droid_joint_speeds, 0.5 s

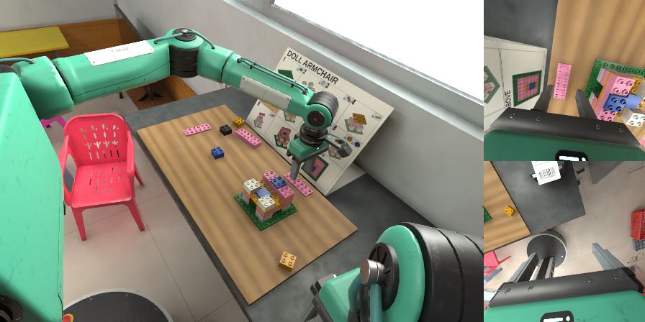R joints 113 69 -90 122 -71 104 -125, 443 -335 268, 0 0 -100, 0 -100 0, 110. L joints 92 19 -99 70 95 -82 -28, 710 93 72, 0 0 -100, -98 -20 0, 47. Torso joints 607. Base. Camera 288 -346 642, 34 64 -69, 92 -39 8

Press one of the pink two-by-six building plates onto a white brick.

[0.00, 0.00, 0.00, 0.00, 0.00, 0.00, 0.00, 0.00, -0.03, -0.01, 0.00, -0.05, -0.02, 0.02, -0.01, 0.57, -0.001, 0.000, 0.000, 0.000]
